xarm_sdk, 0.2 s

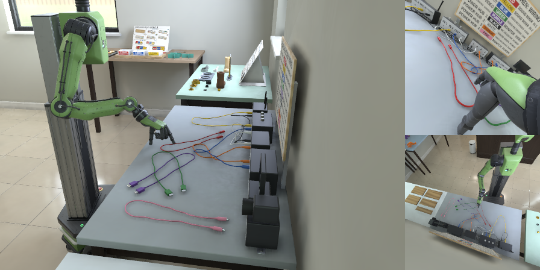R 423 -312 32, 16 -7 -98, 94 -29 17, 71, tips 15 -12 123, 15 105 124, 6 44 74, -10 40 66. Base. Camera 577 -1654 663, 2 91 -41, 100 -3 0
arm.set_servo_cartesian([423.2, -312.4, 31.7, 170.1, 0.8, 72.6])
arm.set_gripper_position(630)
arm.move_thumb(15.2, -11.7, 123.2)
arm.move_index(15.0, 105.4, 123.6)
arm.move_middle(5.8, 43.5, 74.3)
arm.move_ring(-9.8, 40.0, 66.1)
base.move(0.0, 0.0, 0.0)

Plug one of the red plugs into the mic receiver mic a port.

arm.set_gripper_position(639)
arm.move_thumb(15.2, -12.5, 123.5)
arm.move_index(15.1, 106.2, 123.4)
arm.move_middle(5.8, 43.6, 74.5)
arm.move_ring(-9.8, 39.9, 66.6)
